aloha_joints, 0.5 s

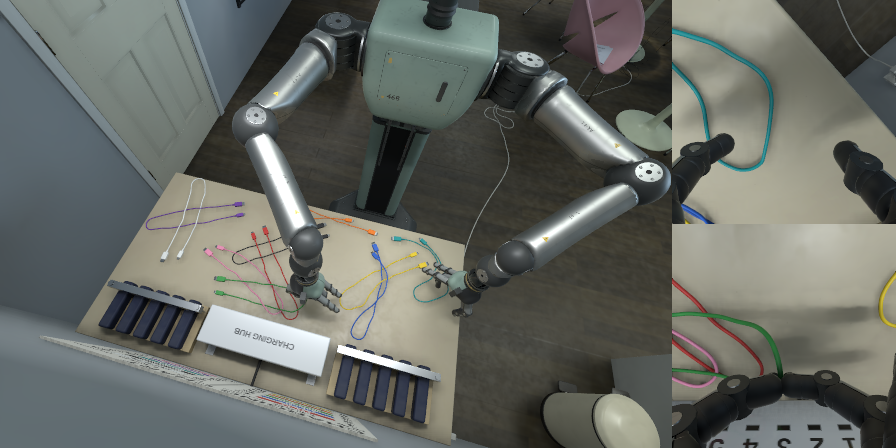R joints 89 21 -106 69 -69 1 43, 651 -146 67, 11 2 -99, -10 99 1, 0, tips 0 -10 129, 23 87 141, 0 5 131, -23 88 141. L joints 95 47 -116 100 -60 0 3, 535 257 53, 6 -10 -99, 76 65 -2, 73, tips 0 46 145, 23 -102 130, 0 -44 147, -23 -102 129. Torso joints 772. Base. Camera 858 -48 966, -46 -8 -89, -26 96 5
[1.657, 0.825, -2.032, 1.743, -1.049, 0.001, 0.045, 0.58, 0.000, 0.046, 0.145, 0.023, -0.102, 0.130, 0.000, -0.044, 0.147, -0.023, -0.102, 0.129, 1.554, 0.367, -1.854, 1.209, -1.201, 0.014, 0.758, 0.00, 0.000, -0.010, 0.129, 0.023, 0.087, 0.141, 0.000, 0.005, 0.131, -0.023, 0.088, 0.141, 0.772, 0.000, 0.000, 0.000]

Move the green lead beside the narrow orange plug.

[1.653, 0.824, -2.034, 1.741, -1.045, -0.001, 0.044, 0.58, 0.000, 0.046, 0.145, 0.023, -0.104, 0.128, 0.000, -0.044, 0.147, -0.023, -0.103, 0.129, 1.659, 0.465, -1.864, 1.276, -1.256, 0.079, 0.732, 0.00, 0.000, -0.008, 0.128, 0.023, 0.094, 0.136, 0.000, 0.001, 0.129, -0.023, 0.094, 0.136, 0.774, 0.000, 0.000, 0.000]
